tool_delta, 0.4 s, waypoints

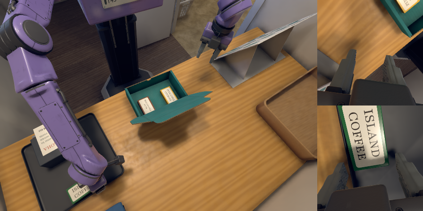R -184 676 16, -17 98 -12, -59 0 80, 77. L 221 507 457, -8 100 -4, -92 -6 39, 44. Base. Camera 713, 6 90 42, 100 -7 0

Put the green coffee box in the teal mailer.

R500500507500500499499 L500500500
